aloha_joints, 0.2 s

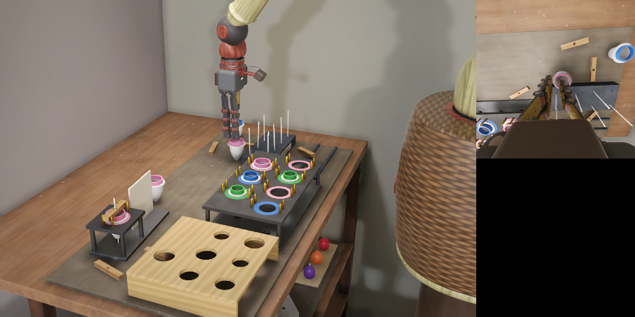R joints 17 43 32 67 0 38 -17, 675 -189 105, -1 0 -100, 0 -100 0, 15. Torso joints 419. Base. Camera 89 1158 687, 36 -84 -41, -92 -39 0
[0.288, 0.745, 0.554, 1.173, 0.006, 0.671, -0.295, 0.11, 0.419, 0.000, 0.000, 0.000]

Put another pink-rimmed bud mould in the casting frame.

[0.290, 0.770, 0.563, 1.163, 0.006, 0.644, -0.297, 0.11, 0.419, 0.000, 0.000, 0.000]
